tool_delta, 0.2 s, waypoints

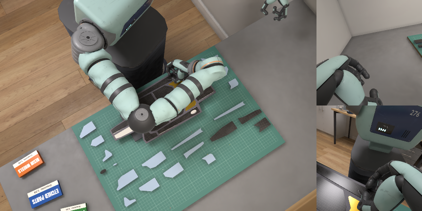R 45 971 389, -42 87 -25, -52 -1 85, 4, tips 14 25 91, 16 47 92, 5 37 56. L 417 882 590, -27 86 -42, -85 0 53, 15, tips 14 -20 90, 14 -59 92, 6 -37 62. Base. Camera 1016, 0 96 27, 100 0 0

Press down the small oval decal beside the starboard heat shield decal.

R500500500500500500511t499492501i498512500m500500503 L500500500500500500501i500500500m500500500 B500500500
